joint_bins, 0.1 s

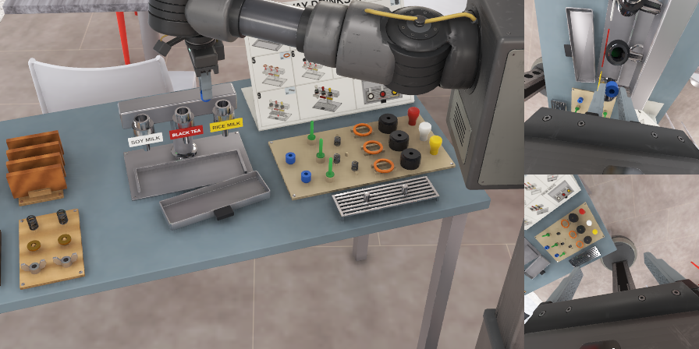R joints 145 -7 -133 103 -30 43 -158, 457 -6 448, 0 0 -100, 0 -100 0, 110. L joints 104 73 -118 84 -75 6 25, 435 615 227, 0 -1 -100, 97 25 0, 22. Torso joints 870. Base. Camera -840 465 1131, 74 2 -67, 0 -100 -3

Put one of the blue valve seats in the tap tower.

128 128 128 128 128 128 128 255 127 130 127 112 128 132 110 38 128 128 128 128
